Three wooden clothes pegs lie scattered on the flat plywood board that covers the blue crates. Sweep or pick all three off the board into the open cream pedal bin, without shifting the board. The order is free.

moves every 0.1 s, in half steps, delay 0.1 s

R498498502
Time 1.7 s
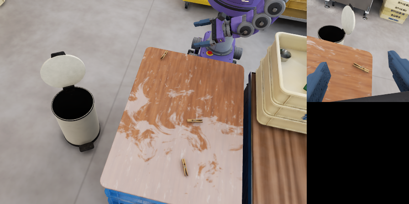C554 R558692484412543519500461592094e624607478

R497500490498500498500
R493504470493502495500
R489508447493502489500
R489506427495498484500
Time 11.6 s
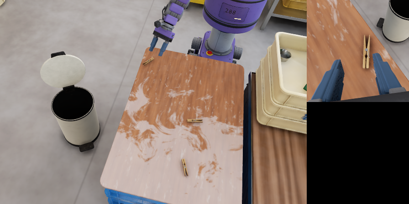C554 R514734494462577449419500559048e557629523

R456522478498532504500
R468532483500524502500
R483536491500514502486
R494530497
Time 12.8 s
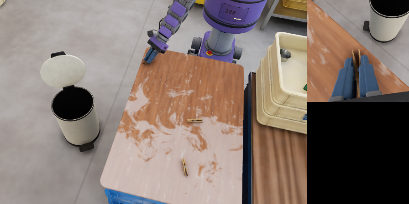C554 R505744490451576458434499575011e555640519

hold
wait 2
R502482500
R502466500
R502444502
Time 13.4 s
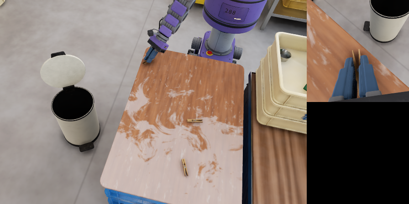C554 R505741489451576457434499575011e556637519

R502430504
R502434502
R502446500
R502470500
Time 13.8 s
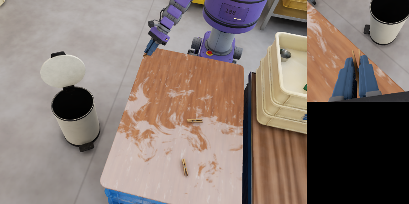C554 R505728490451576458434499575011e560625517

hold
hold
R502498502498500500500
R502496502
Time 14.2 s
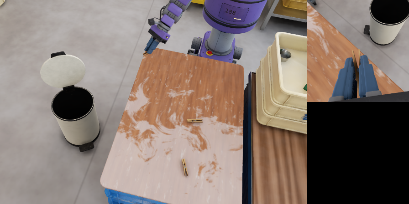C554 R505727489451576458434499575011e560624517

hold
B500497502
B499491506
B497484511
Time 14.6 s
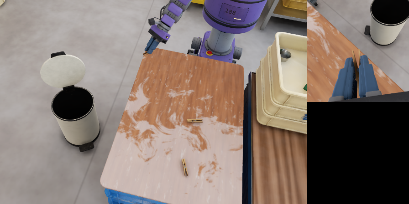C554 R505726489451576457433499575011e559624517

B496477515
B496471519
B496466523
B495461527
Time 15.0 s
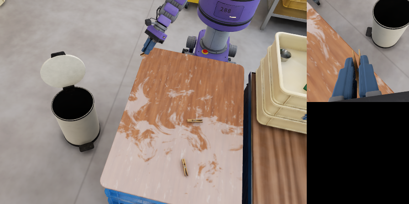C554 R499727487453576454429499571011e551624518

R498498502 B494455531
B494450535
B494445538
B493441540
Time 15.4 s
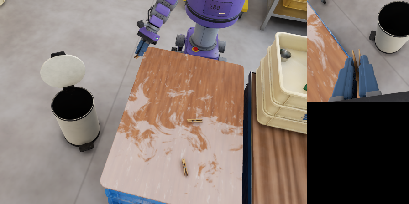C554 R491727482458576450422499563011e540624518

B493438542
B493435545
B492432547
B492430548
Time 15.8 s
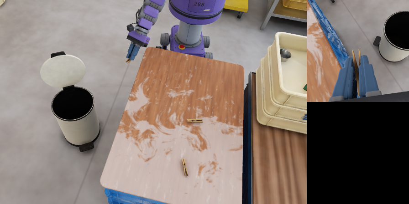C554 R481727474466576445415499552011e524624516

B492429548
B492428549
B492427550
B493428549
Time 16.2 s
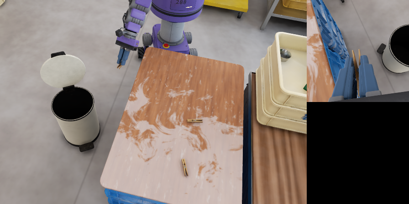C554 R472726465473576441409499541011e512624513

B493429548
B492430548
B492433546
B493436544
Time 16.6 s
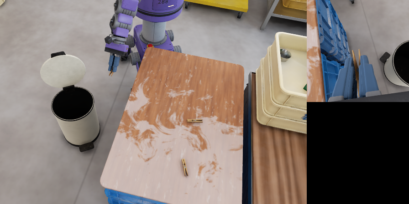C554 R462727452483576437403500525011e492624505

B493439542
B493442539
B494446536
B495451534
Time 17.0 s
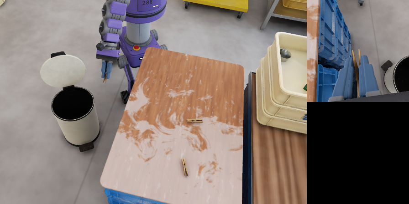C554 R457727443490576436401500515011e482624500

B495457530
B495462526
B495468522
B496474518
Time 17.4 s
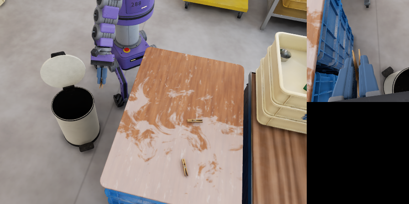C554 R454727435496576435400500506011e474624494

B497480514
B498486509
B499493505
hold
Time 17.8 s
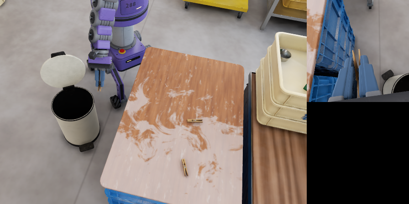C554 R452727431499576435400500502011e470624491

hold
hold
hold
hold
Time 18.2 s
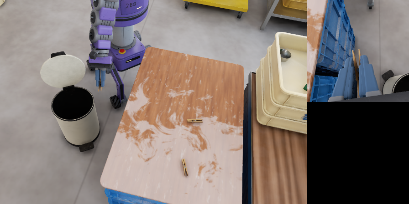C554 R453727431498576435400499502011e470624490

R484512499502498498500
R470528499506496497500
R456542498508492495500
R448552499507490493500
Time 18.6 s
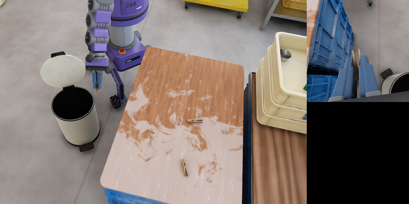C554 R448731431500578437400500500011e464626489

R436566506507490493500
R432572508506490495500
R433578516506492495500
R434578522506494495500
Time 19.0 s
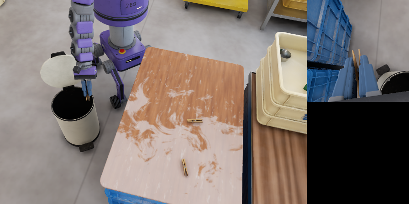C554 R434747431508581443400504493011e440637486

R438580530508496497500
R443582535510500499500
R447582541510504501500
R448584545510506501500
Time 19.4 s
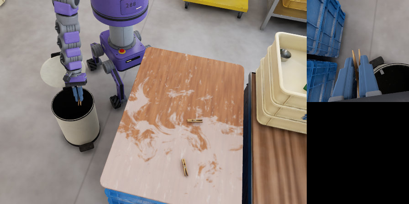C554 R419768439510586449401507492011e416657490

R450582547510510501500
R451584555512512501500
R455580556512512503500
R457578556510514503500
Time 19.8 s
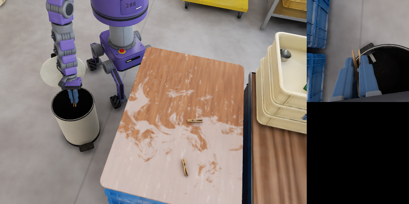C554 R408787449506590457400507501011e407673496

R465570555510514503500e493562511
R470558549511510505500e502550504
R477540536509508505500e504536504
R485528530504506504525e501528508
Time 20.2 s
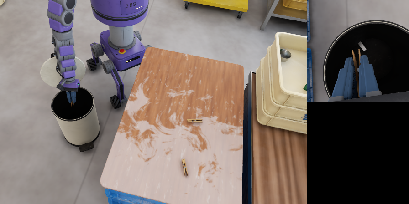C554 R401800459501593463401504509011e405684498

R495514516e502518504
R499502506
hold
hold
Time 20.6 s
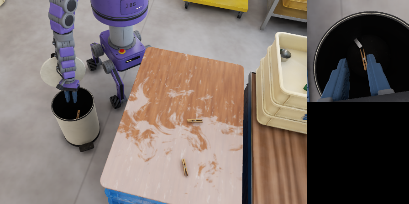C554 R400802461500593464401503510035e406685499

hold
hold
hold
R513486491498494500500
R526476480496486500500
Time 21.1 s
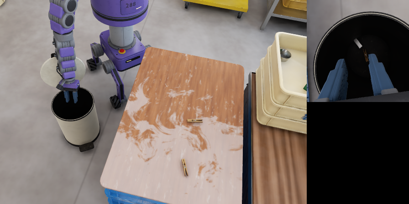C554 R400802461500593463401503510036e406685498

R537464466492478499500
R549454459490472497500
R558442453488468497500
R565432446484466497500
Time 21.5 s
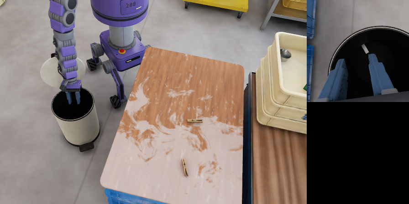C554 R409794453507591459400504492036e409678494

R571426445484464495500
R576426451486464495518
R578422455486464495500
R578418457487466493500
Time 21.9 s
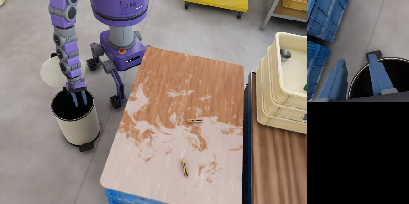C554 R422781442518586453405503469039e413670491

R581418461489466493500
R581418463489468495500
R579416463489468495500
R579416467491470495500
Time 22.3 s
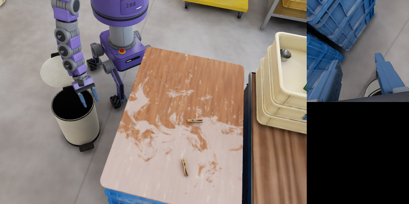C554 R441762431534581452417502444054e422654484

R576414469491472495500
R578412471493472495500
R582418474496472496500
R584422474494474497500
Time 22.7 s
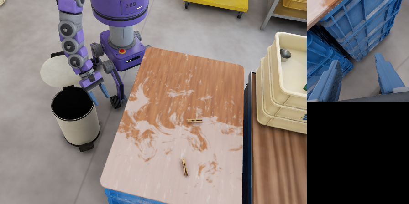C554 R458744424546578457431501428054e431641480

R588426478493474495500
R593436482495474494500
R603450487498476496500
R608466492500476496500
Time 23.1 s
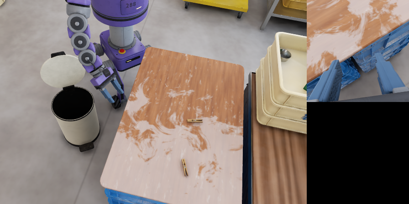C554 R477730419555575464446499416054e443633477

R600484499500480496500
R585500502500484496500
R565510506500488498500
R547514506500492500500
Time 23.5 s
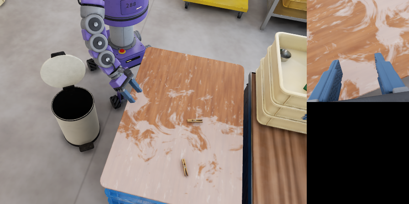C554 R498728419561574473459501409054e453636474

R524508504
hold
hold
hold
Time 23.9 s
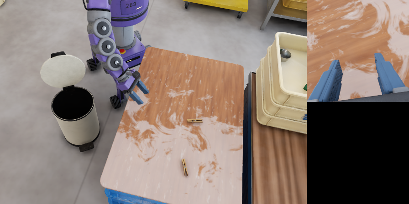C554 R503730419561575475461501408054e455637473

hold
B502498504
B507489515
B514477530
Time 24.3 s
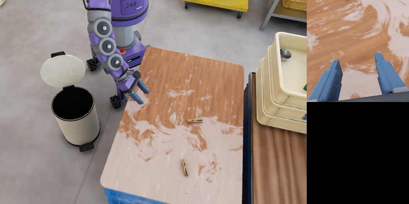C554 R506730419562575475463500407054e457638471

B522466545
B528458557
B532453565
B535451569
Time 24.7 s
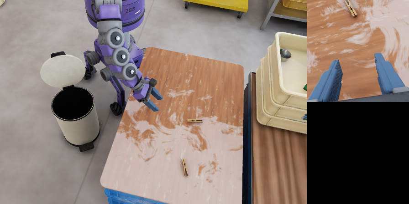C554 R522730410565575484476501403054e464638458

B535452569
B533455565
B528460556
B522468544
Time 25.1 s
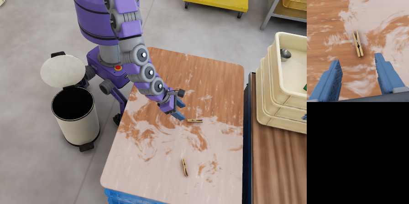C554 R551730401567575499497501400054e488637434

B515478530
B507490515
hold
hold
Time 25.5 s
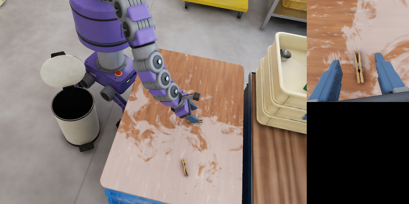C554 R560730400567575503503500400054e495637430

hold
hold
hold
hold
